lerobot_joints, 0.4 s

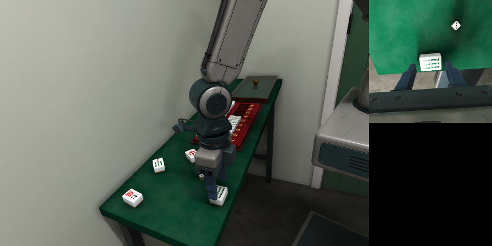R joints -55 42 2 113 -3 25 42, 318 387 46, 0 1 -100, 30 -95 0, 56. Torso joints 540. Camera 52 693 421, 68 -59 -44, -70 -70 -14
{"j1.pos": -54.6, "j2.pos": 41.6, "j3.pos": 2.1, "j4.pos": 113.3, "j5.pos": -3.1, "j6.pos": 24.9, "j7.pos": 41.6, "grip.pos": 51, "t1.pos": 539.8}

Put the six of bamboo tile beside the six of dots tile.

{"j1.pos": -54.8, "j2.pos": 44.3, "j3.pos": 1.9, "j4.pos": 112.8, "j5.pos": -3.2, "j6.pos": 22.7, "j7.pos": 41.7, "grip.pos": 51, "t1.pos": 539.8}
